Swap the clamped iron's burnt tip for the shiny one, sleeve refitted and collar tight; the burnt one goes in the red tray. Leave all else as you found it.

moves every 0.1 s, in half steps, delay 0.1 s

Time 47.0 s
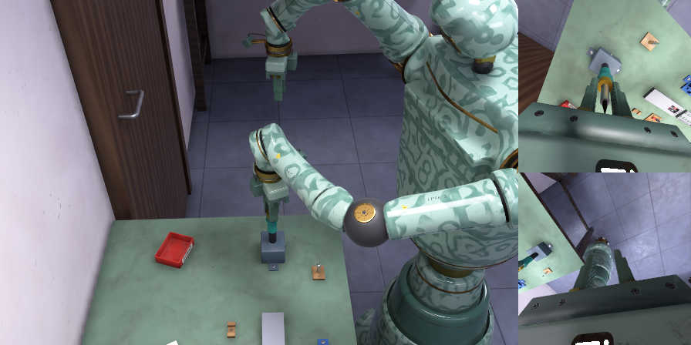C541 R505713568500600500520500598032e537612522 L498746488499600500535500406023e544693433

L506498508502390500500
L506498508502392500500e494478498
L506498508504390500500
L504498508504388500500
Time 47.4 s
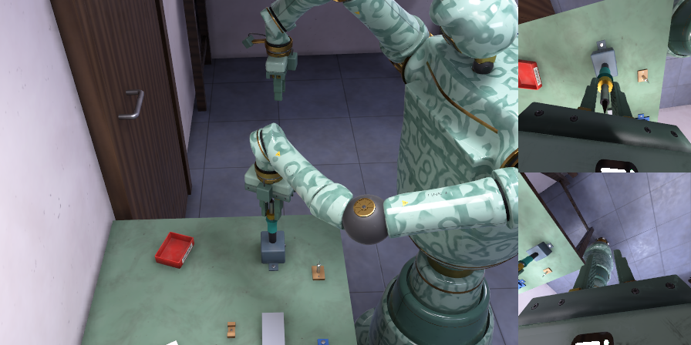C541 R505713568500600500520500598032e537612521 L499746488500600499594500467023e543689432

L504498510504390500500
L504498510502392500500
L502498510502390500500
L502498510504390500500
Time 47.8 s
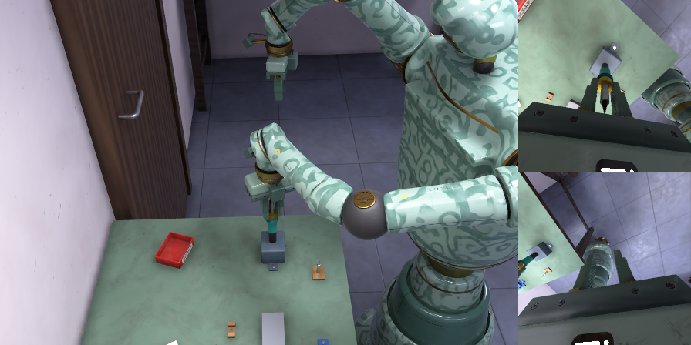C541 R505713568500600500520500598032e537612522 L499746488500600499590500544023e542685432

L502498508504390502500
L502498508502390502500
L502498508502390500500
L500498508502390500500
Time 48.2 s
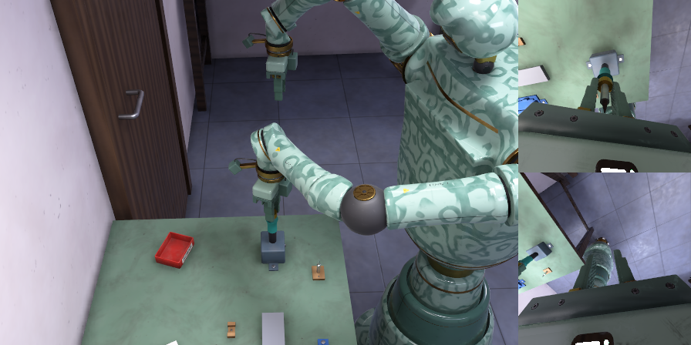C541 R505713568500600500520500598032e537612522 L500746489500600500532500595023e542682431

L500498506502390502500
L500498506502390502500
L500498506502392500500
L500498504502392500500
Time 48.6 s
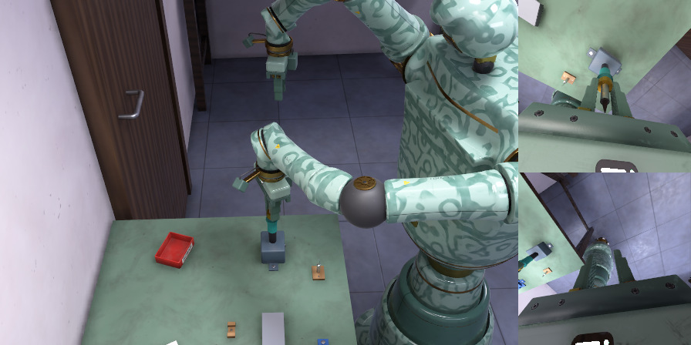C541 R505713568500600500520500598032e537612522 L500746489500600500455500589023e541678432

L502498504502414502500
L502498502502456502500
hold
L502498502
